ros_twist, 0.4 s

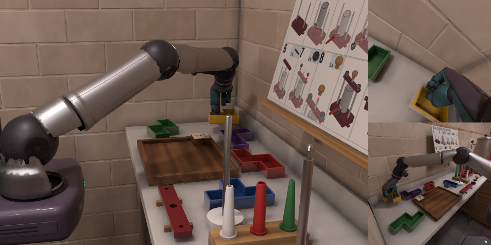R 595 495 65, 0 -2 -100, 12 99 -2, 0, tips 14 41 124, 21 54 125, 5 53 125, -10 33 65, -21 41 53. Base. Camera 238 -846 457, 17 94 -29, 98 -18 0

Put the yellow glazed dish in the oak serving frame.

twist: {linear: {x: 0.000, y: -0.002, z: 0.008}, angular: {x: 0.00, y: 0.00, z: 0.00}}
gripper: {position: 0.000}
thumb: {thumb_x: 0.000, thumb_y: 0.000, thumb_z: 0.000}
index: {index_x: 0.000, index_y: 0.000, index_z: 0.000}
middle: {middle_x: 0.000, middle_y: 0.000, middle_z: 0.000}
ring: {ring_x: 0.000, ring_y: 0.000, ring_z: 0.000}
little: {little_x: 0.000, little_y: 0.000, little_z: 0.000}
cmd_vel: {linear: {x: 0.000, y: 0.000}, angular: {z: 0.000}}
